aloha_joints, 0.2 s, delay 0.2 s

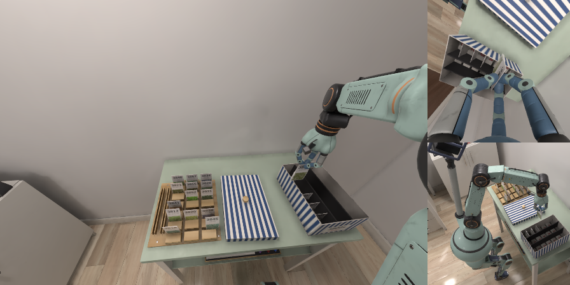R joints 24 6 96 5 70 -28, 396 -171 217, -2 1 -100, 100 3 -2, 0, tips 0 -9 146, 5 4 146, -6 4 146. Torso joints 189. Base. Camera 62 203 622, 77 -6 -64, -8 -100 0
[0.426, 0.097, 1.676, 0.083, 1.221, -0.484, 0.00, 0.000, -0.009, 0.146, 0.005, 0.004, 0.146, -0.006, 0.004, 0.146, 0.189, 0.000, 0.000, 0.000]

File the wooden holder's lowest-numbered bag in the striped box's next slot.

[0.500, 0.169, 1.655, 0.087, 1.172, -0.564, 0.00, 0.000, 0.000, 0.142, -0.005, -0.003, 0.140, 0.004, -0.003, 0.140, 0.189, 0.000, 0.000, 0.000]
